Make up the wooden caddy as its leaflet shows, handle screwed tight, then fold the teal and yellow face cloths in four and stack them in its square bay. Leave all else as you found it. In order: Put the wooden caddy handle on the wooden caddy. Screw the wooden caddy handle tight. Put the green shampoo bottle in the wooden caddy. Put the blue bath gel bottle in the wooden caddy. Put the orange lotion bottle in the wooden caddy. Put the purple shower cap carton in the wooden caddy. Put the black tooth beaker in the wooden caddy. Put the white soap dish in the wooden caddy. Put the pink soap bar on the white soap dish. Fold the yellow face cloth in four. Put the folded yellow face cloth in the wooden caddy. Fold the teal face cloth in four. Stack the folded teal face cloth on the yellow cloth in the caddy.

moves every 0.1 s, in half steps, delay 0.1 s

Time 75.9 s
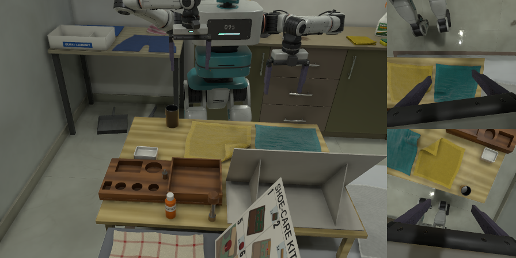C534 R500637564500600500401500490128e434581599 L595655552500600500599500510128e649599602

hold
B500500497
B499500489
B499500478
L498500500 B498500468
R498500500 B497500458
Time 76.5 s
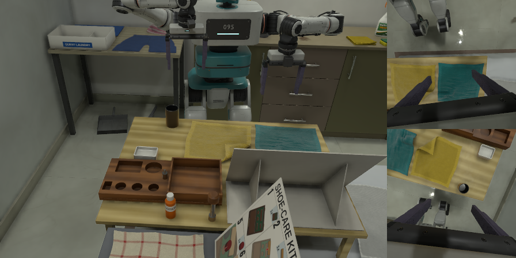C534 R494637568500600500400500496128e430581606 L587655549500600500600500504128e645599596

L498500500 B497500449
R498500502 B497500441
B496500435
B496501430
B496501426
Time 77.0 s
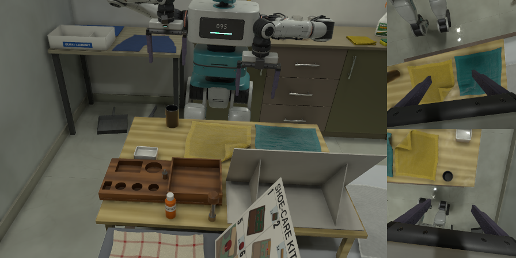C534 R472637584500600500402500519128e419581636 L558655543500600500598500481128e625599575

R500500500 B496500424
L498500500 B495500423
B495500424
B496500427
B496500431
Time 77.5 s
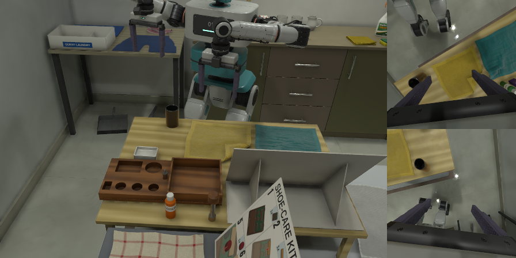C534 R452637607500600500411500545128e415581668 L525655546500600500589500455128e601599560

B496501436
B497501443
B498500451
R500500498 L502500498 B498500460
B498500469
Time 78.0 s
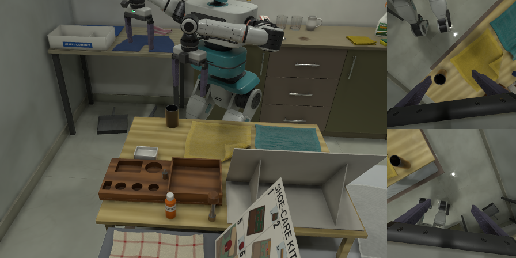C534 R440637632500600500424500565128e420581703 L497655554501600500576500436128e571599550

B498500480
B499500490
R500500498 L502500498 B504500492
B513500482
L496502500 B523499466
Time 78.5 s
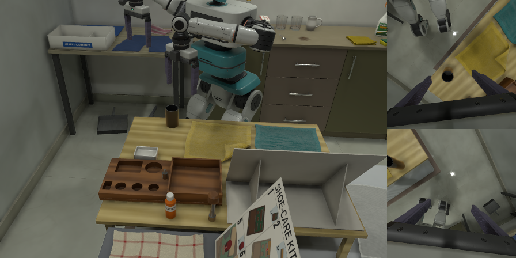C534 R437636637500600500428500569128e421581709 L489655556500600500572500431128e562599547

B532498452
R498502502 B539498441
B543498435
B544498434
B541497437
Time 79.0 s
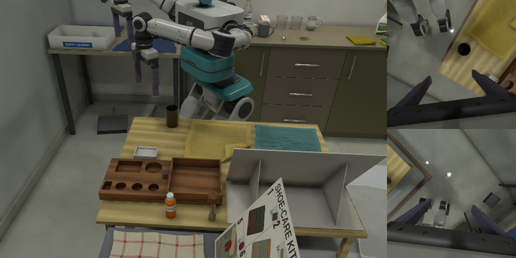C534 R415637647500600500445500584128e416581722 L447655557500600500555500416128e517599531

B536498445
B528499456
B519499471
B508499487
R502498498 L504498498
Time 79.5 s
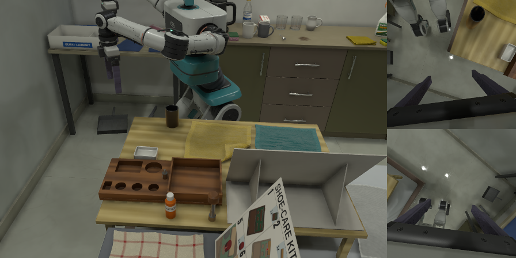C534 R403637657500600500458500591128e414581730 L421655563501600500542500409128e486599528

R502498498 L504498498
hold
hold
hold
hold
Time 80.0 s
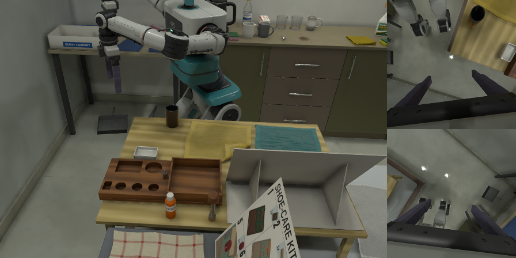C534 R403637656500600500458500591128e414581730 L422655563500600500542500409128e487599527

L512502482498494500460
L526502462496486502460
L540502440494480502460
L550504424492474502500
L556506416490470502460
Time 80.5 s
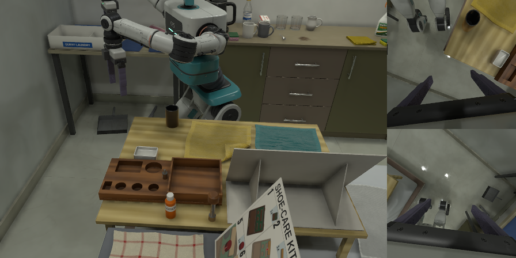C534 R403637656500600500458500591128e414581730 L430656550499600495555497417098e498600521

L560504414488470502460
L558504414488470502461
L558504414490470502500e572508482
L560504412490470500500e570508486
L560504414490470500500e564512490
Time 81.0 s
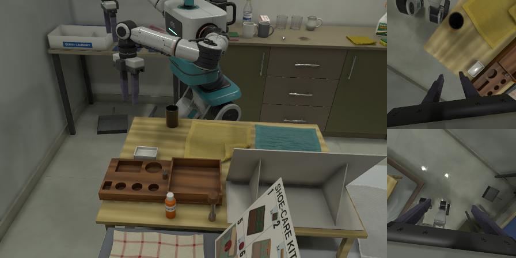C534 R403637656500600500458500591128e414581730 L447657526499599485577491437049e519603516

L558504414490470502500e562512494
L558504414488468502500
L558504414488468502500
L560506414490470502500
L560504412490470502500
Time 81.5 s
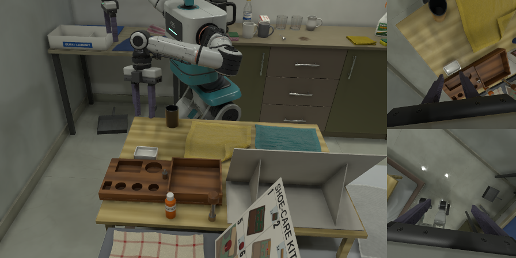C534 R403637656500600500458500591128e414581730 L464658502503597476593488464049e535608515

L560504412488470502500
L560504414488470502500
L560504416488470502500
L560504414488470502500
L560504414490470502500
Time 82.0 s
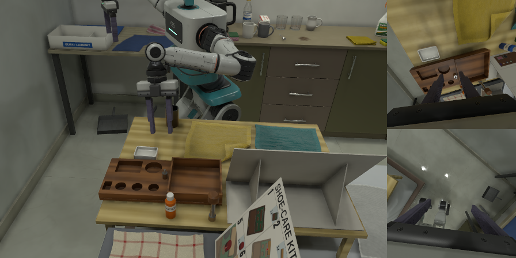C534 R403637656500600500458500591128e414581730 L481659478509594468599488494049e546613516

L560504414490470502500
L558502414488470502500
L560502416488470502500
L560504416488470502500
L560504414488470502500
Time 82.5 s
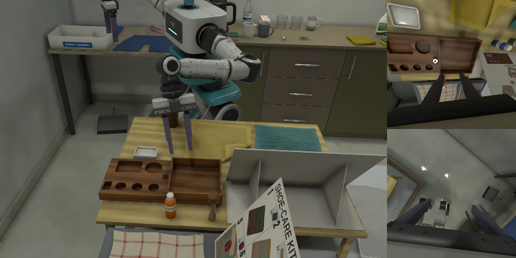C534 R403637656500600500458500591128e414581730 L498661454517591463597491524049e550614517

L560502414488470502500
L558502416488470502500
L558504416488470504500e478488498
L556504420488472504500
L550502428488474502500
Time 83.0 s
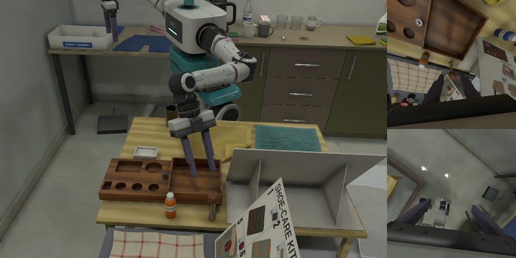C534 R403637656500600500458500591128e414581730 L516662431526588461586497552049e545612516

L534514448492482500500
L516520470494492500500
L504514488
L498504498498500500500
hold
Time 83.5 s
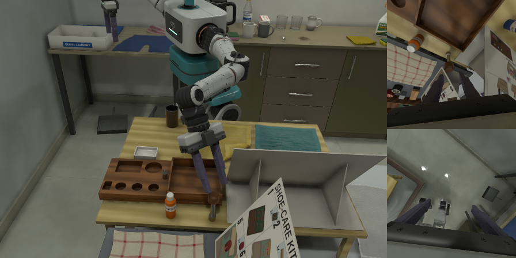C534 R403637656500600500458500591128e414581730 L521665424530587460581500559049e540612515

hold
L498514494
L498532488
L498544492
L500550498
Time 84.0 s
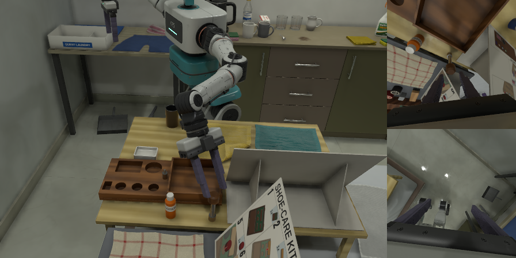C534 R403637656500600500458500591128e414581730 L520671422530586460580500559049e538614515

L500544500500500502500
L500532500
L500516500
L500506500
hold
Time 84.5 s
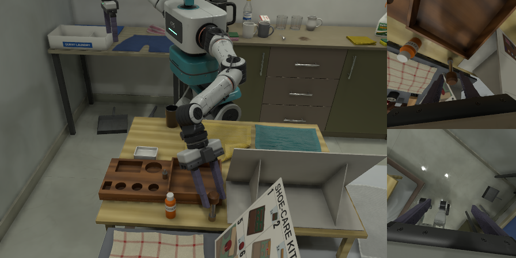C534 R403637656500600500458500591128e414581730 L521678422529587460580500559049e538616515

L498500500500500500480
hold
hold
hold
hold
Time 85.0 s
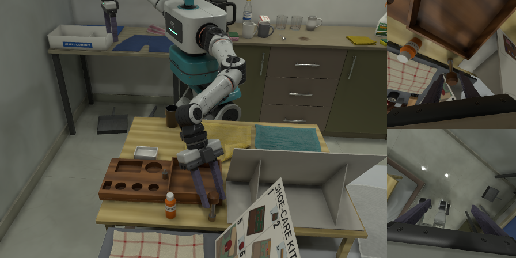C534 R403637656500600500458500591128e414581730 L520678422529587460580500559043e538616515

hold
L500496500
L500476500
L500454502
L490434512
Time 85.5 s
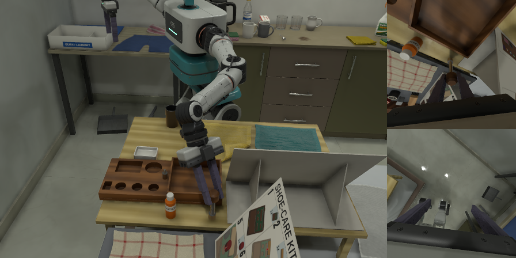C534 R403637656500600500458500591128e414581730 L520675422529587460581500559033e538615515

L476424524
L454442544
L434470564
L426484572
L424486574
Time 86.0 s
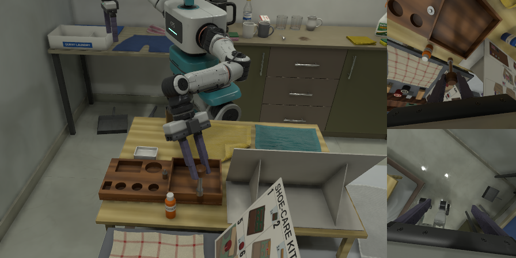C534 R403637656500600500458500591128e414581730 L506660436529586459581501559033e540612515

L422486574
L422488574e472482498
L426488572e468482498
L434488566
L452504546
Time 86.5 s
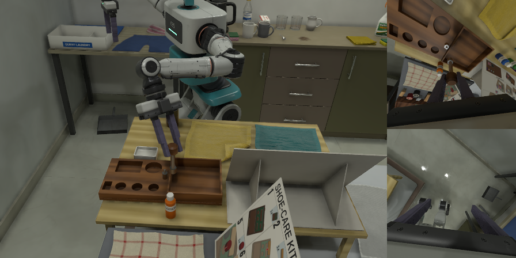C534 R403637656500600500458500591128e414581730 L486656455529586459580501559033e533609515

L472516524
L488514510
L498506504
hold
hold
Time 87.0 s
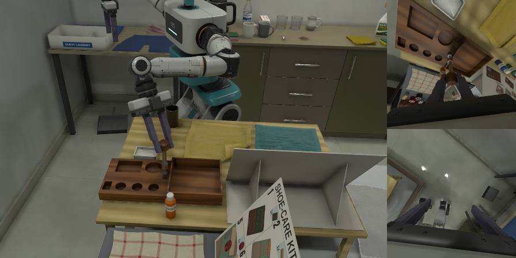C534 R403637656500600500458500591128e414581730 L482659459529587460580500559033e531609514

hold
L500504500
L500508500502500502500
L500510500
L502510498
L500510500
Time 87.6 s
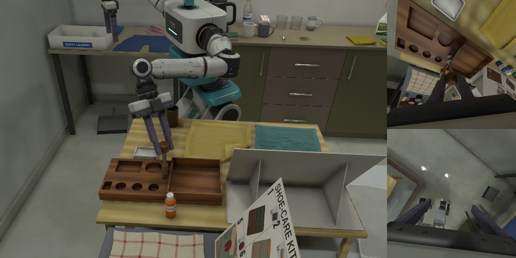C534 R403637656500600500458500591128e414581730 L482661458529587461580501559033e532610514

L500510500
L500510500
L500510500
L500510500
L500508500
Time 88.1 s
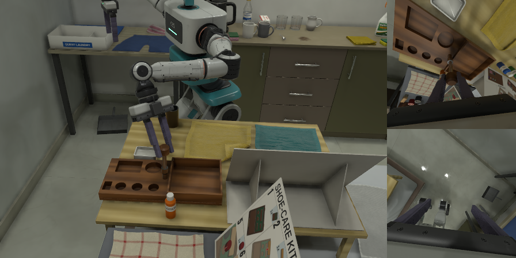C534 R403637656500600500458500591128e414581730 L482663459529587460580501559033e532610514

L500500498
L502500498
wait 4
L502500498500500500511
hold
hold
hold
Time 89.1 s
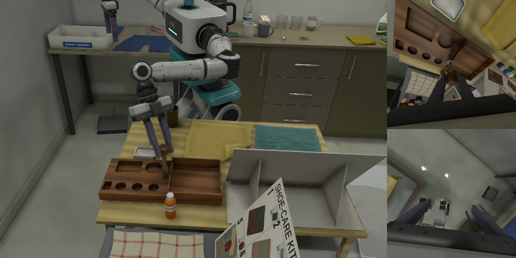C534 R403637656500600500458500591128e414581730 L482663459528587460581501559033e532610514

hold
hold
L500500500500498502500
L500500500504496506500
L500500502510492508500
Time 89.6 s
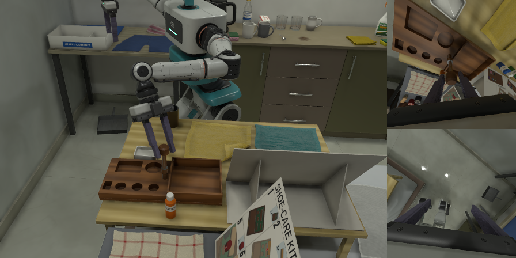C534 R403637656500600500458500591128e414581730 L482663459528588461580501560044e533610514

L498502502514488514500
L498502504516484518500
L500502504518482518500
L498502502520482520500
L496502502520482520500
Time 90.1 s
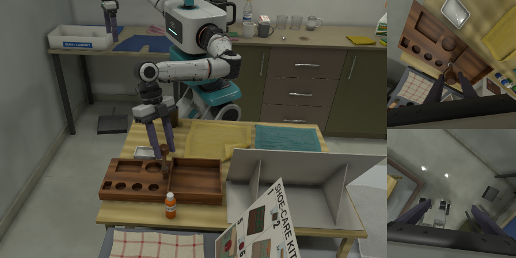C534 R403637656500600500458500591128e414581730 L482664459518596478570503571044e532610514

L498500504520482520500
L498500504518482520500
L498500502516484516500
L498500502512488512500
L498500502508492508500
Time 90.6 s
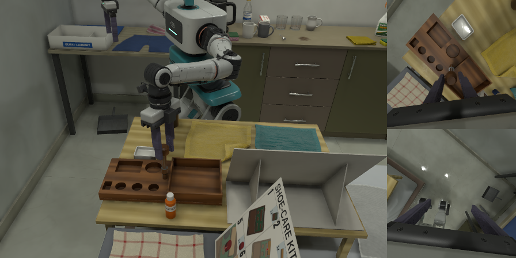C534 R403637656500600500458500591128e414581730 L481664460503600497557501582044e532610514

L502500500504496504500
L500500500
hold
hold
L498500500500484500500
L496500502500464500500
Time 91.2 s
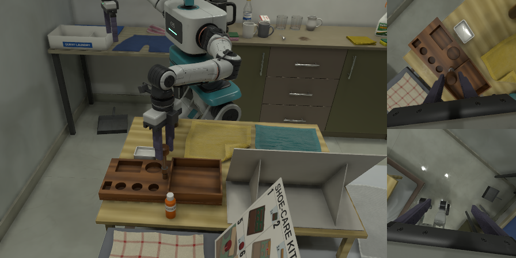C534 R403637656500600500458500591128e414581730 L481664460500600500555500583044e532610514

L498500502500440500500
L500500500500420500500
L500500498500410500500
L500500500500406500500
L500500500500406500500
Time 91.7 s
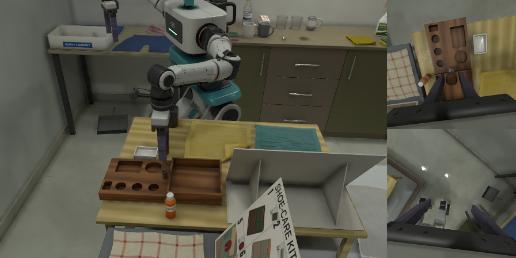C534 R403637656500600500458500591128e414581730 L481664460500600500488500599044e531611514

L500500500500408500500
L500500500500408502500e504494500
L500500500500406502500
L500500500502406500500
L500500500502410500500
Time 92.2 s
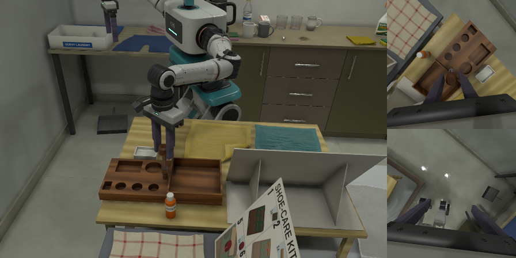C534 R403637656500600500458500591128e414581730 L481664460499600500419500559044e532610514

L500500500500426500500
L500500500500444500500
L500500500500468500500
hold
hold
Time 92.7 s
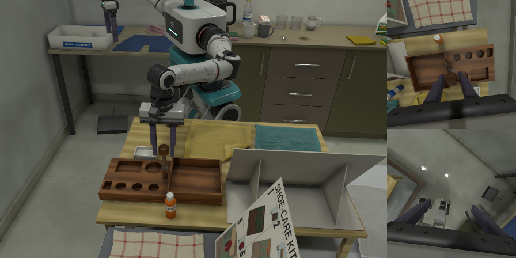C534 R403637656500600500458500591128e414581730 L481664460500600500400500501044e532611514

L500500500500502500486
hold
hold
hold
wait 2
L500500500500504500500
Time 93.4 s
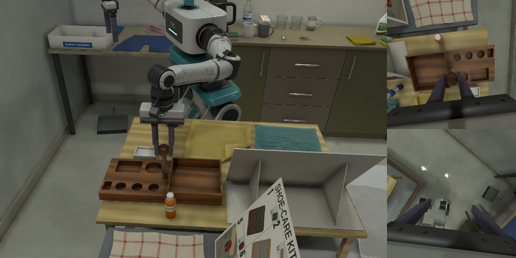C534 R403637656500600500458500591128e414581730 L481664460500600500400500502033e532611514

L500500500500524500500
L500502500500550500500
L500502500500574500500
L500502500500592500500
L500502500498600500500
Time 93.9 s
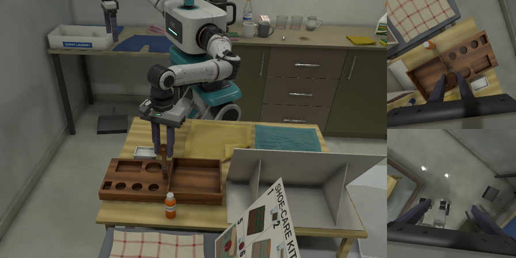C534 R403637656500600500458500591128e414581730 L481664460500600500416500554033e531611514

L500502500498602500500
L500502500500604500500
L500502500500604500500e500494500
L500502500500602500500
L500502500500602500500
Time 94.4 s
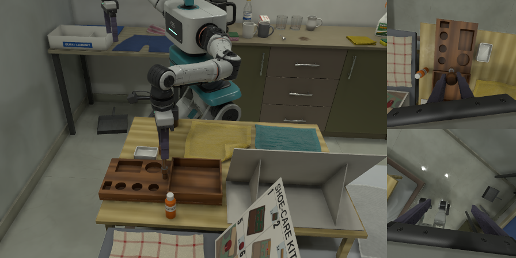C534 R403637656500600500458500591128e414581730 L481664460500600500499500600033e532610514

L500502500498602500500
L500502500498602500500
L500502500500602500500
L500502500500602500500
L500502500498604500500
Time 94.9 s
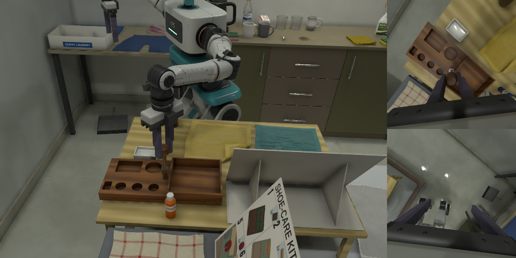C534 R403637656500600500458500591128e414581730 L481664460500600500582500557033e532611514

L500502500498604500500
L500502500500602500500
L500502500500598500500e502494502
L500502500500584500500
L498502500500562500500
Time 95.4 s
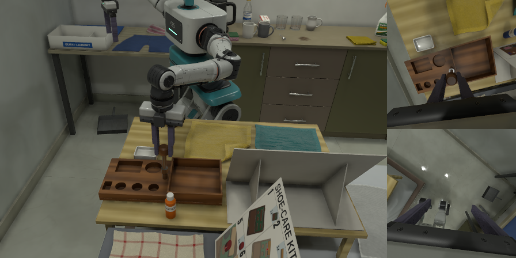C534 R403637656500600500458500591128e414581730 L481664460500600500595500468033e532610514

L500502500500534500500
hold
hold
L500502500500498500510
L498502500500494500500
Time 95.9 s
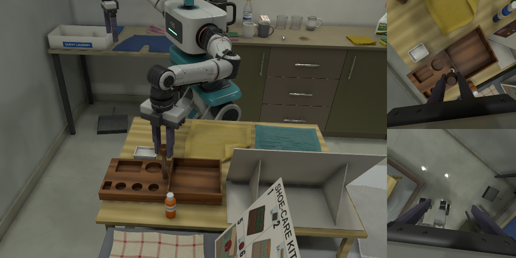C534 R403637656500600500458500591128e414581730 L481664460500600500589500454033e532610514

L498502500500476500500
L500500500500452500500
L502498500500424500500
L500500500500404500500
L500500498500398500500
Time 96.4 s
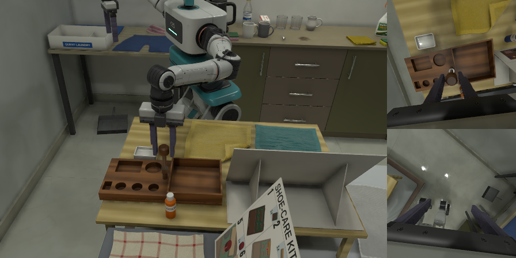C534 R403637656500600500458500591128e414581730 L481664461500600500600500509043e532611514

L500500498500398500500
L500500500500396500500
L500500500500396500500
L500500500500396500500e504494502
L500500500500396502500
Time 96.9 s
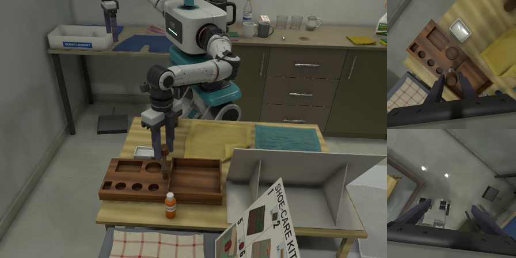C534 R403637656500600500458500591128e414581730 L481664460500600500547500588043e531610514

L500500500500396502500
L500500500500396500500
L498500500502398500500
L500500500502398500500
L500500500500396500500
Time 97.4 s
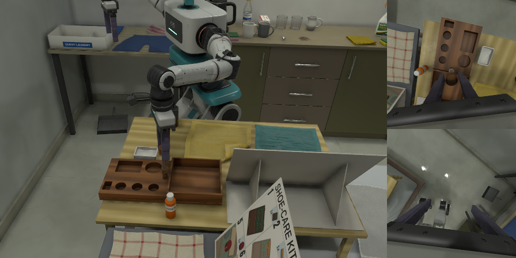C534 R403637656500600500458500591128e414581730 L481664460500600500451500587043e531611514

L500500500500396500500
L500500500500396500500
L500500500500396500500
L500500500500396500500e500494500
L500500500500396500500
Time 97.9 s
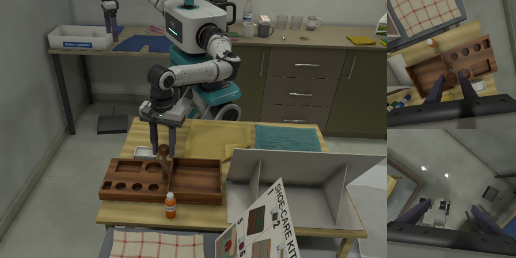C534 R403637656500600500458500591128e414581730 L481664460500600500400500506043e532611514

L500498500500396500500
L502500500502396500500
L500500500502396500500
L500500500500398500500
L500502500500398500500
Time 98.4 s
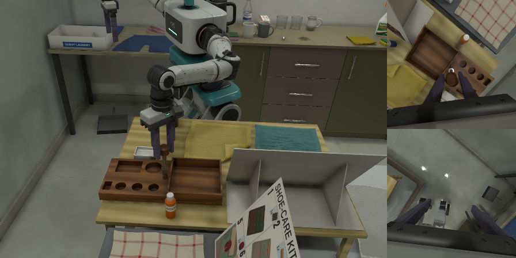C534 R403637656500600500458500591128e414581730 L481664460500600500433500425043e531611514

L500502500500396500500
L500500500500396500500
L500498502502400500500e498494500
L500500500502416500500
L498500500500436500487
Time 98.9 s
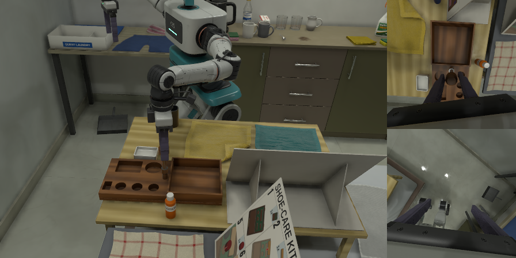C534 R403637656500600500458500591128e414581730 L481664460500600500530500405043e531611514

L500500500500466500500
L502500500500496500500
L502500500500524500500
L500500500500550500500
L500500500500576500500
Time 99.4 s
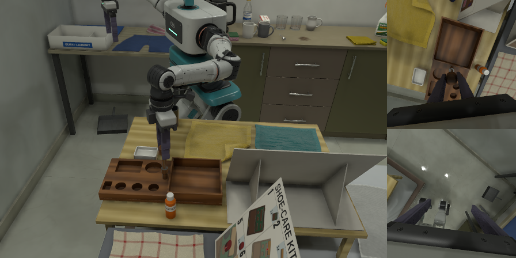C534 R403637656500600500458500591128e414581730 L481664460500600500531500405033e532611514

L500500500500596500500
L500500500498604500500
L500500500498604500500
L500500500500604500500
L500500498500604500500e500494502
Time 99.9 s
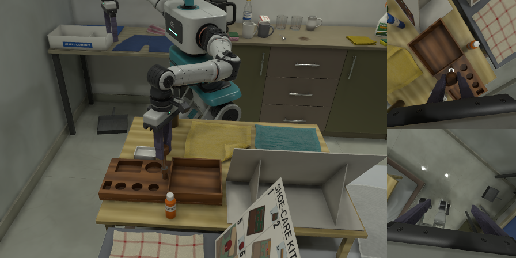C534 R403637656500600500458500591128e414581730 L481664461500600500443500418033e531611514

L500500498498606500500
L500500498498606500500
L500500498500604500500
L500500498500604500500
L500500498498604500500
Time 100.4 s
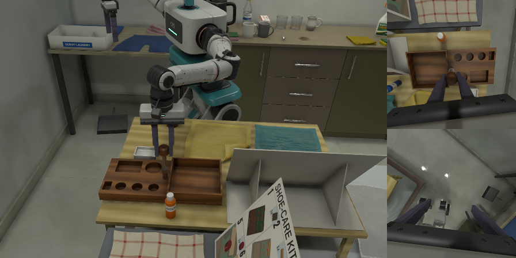C534 R403637656500600500458500591128e414581730 L481664461500600500401500515033e531611514

L498500498498604502500
L498500498500606502500
L498500498500606500500
L498500498500604500500e500494502
L498500498500604500500
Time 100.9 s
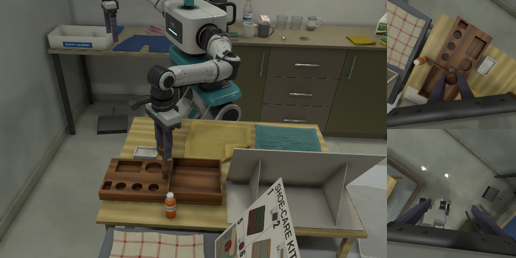C534 R403637656500600500458500591128e414581730 L481664460500600500459500591033e532611514

L498500500500606502500
L498500500500606502500
L498500500498606500500
L498500500498604500500
L498500500500604500500
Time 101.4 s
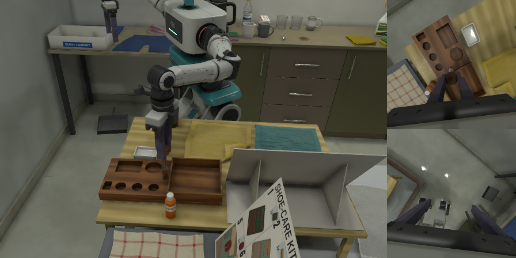C534 R403637656500600500458500591128e414581730 L481664460500600500556500583033e532611514

L498500500500606500500
L498500500500606500500
L498500502500604500500
L498500502500604500500e502494502
L498500502500602500500
